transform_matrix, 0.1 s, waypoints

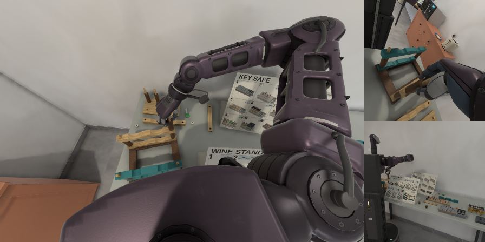R 328 -20 237, 1 0 -100, -39 92 0, 18, tips 14 23 104, 20 53 105, 5 54 105, -8 36 47, -18 35 43. Base. Camera 112 -17 647, 44 -10 -89, -23 -97 0
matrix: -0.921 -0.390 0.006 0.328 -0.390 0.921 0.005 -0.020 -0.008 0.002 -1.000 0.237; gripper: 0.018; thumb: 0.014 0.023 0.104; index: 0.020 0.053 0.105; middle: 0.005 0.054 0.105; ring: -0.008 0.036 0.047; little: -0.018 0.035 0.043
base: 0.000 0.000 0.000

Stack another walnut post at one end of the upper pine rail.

matrix: -0.922 -0.387 0.006 0.329 -0.387 0.922 -0.006 -0.020 -0.003 -0.008 -1.000 0.236; gripper: 0.040; thumb: 0.013 0.012 0.104; index: 0.020 0.065 0.105; middle: 0.005 0.066 0.105; ring: -0.008 0.035 0.050; little: -0.018 0.034 0.046
